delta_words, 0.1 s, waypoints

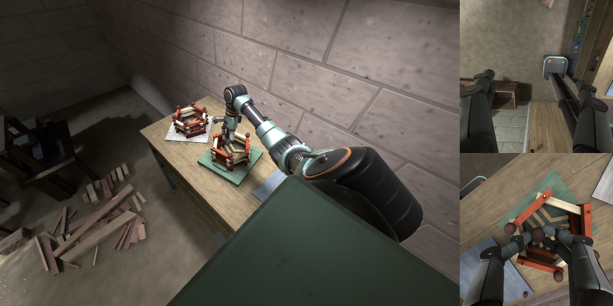R -10 618 596, -14 99 -8, -30 4 95, 16, tips 0 -16 144, 12 18 146, -12 16 146. L -480 242 -95, 0 100 0, 71 0 71, 126, tips 0 75 145, 12 -74 147, -12 -74 147. Base. Head -45 50. Camera 1682, 0 77 64, 100 0 0

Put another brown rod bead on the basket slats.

R left 38 down 11 away 2 tipaway 1 cw 1 close 15t500508497i500491497m500494499 L right 1 near 1 tipaway 0 B500500500 E501500
